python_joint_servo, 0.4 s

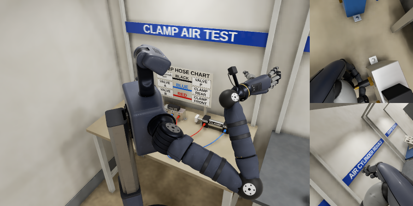R joints 62 45 -18 136 -144 75 -59, 501 -155 718, 59 81 -3, 79 -57 20, 96, tips 15 -12 123, 21 106 124, 4 106 125, -13 107 122, -28 104 102. L joints -24 23 43 89 37 -66 108, 292 603 31, 74 -19 -65, 48 -53 70, 2, tips 19 -34 106, 19 -57 108, 7 -45 62, -10 -43 55, -22 -42 50. Torso joints 904. Base. Camera -106 -874 1150, 17 82 -54, 96 -26 -8
right.servo_j([1.085, 0.782, -0.317, 2.375, -2.513, 1.305, -1.035])
right.gripper.move(0.096)
right.move_thumb(0.015, -0.012, 0.123)
right.move_index(0.021, 0.106, 0.124)
right.move_middle(0.004, 0.106, 0.125)
right.move_ring(-0.013, 0.107, 0.122)
right.move_little(-0.028, 0.104, 0.102)
left.servo_j([-0.420, 0.399, 0.754, 1.547, 0.641, -1.151, 1.882])
left.gripper.move(0.002)
left.move_thumb(0.019, -0.034, 0.106)
left.move_index(0.019, -0.057, 0.108)
left.move_middle(0.007, -0.045, 0.062)
left.move_ring(-0.010, -0.043, 0.055)
left.move_little(-0.022, -0.042, 0.050)
torso.move(0.904)
base.move(0.000, 0.000, 0.000)

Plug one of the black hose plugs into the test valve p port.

right.servo_j([1.087, 0.780, -0.320, 2.374, -2.514, 1.307, -1.035])
left.servo_j([-0.416, 0.403, 0.753, 1.538, 0.644, -1.153, 1.879])
left.gripper.move(0.006)
left.move_thumb(0.018, -0.031, 0.107)
left.move_index(0.018, -0.061, 0.108)
left.move_ring(-0.011, -0.042, 0.056)
left.move_little(-0.022, -0.042, 0.051)
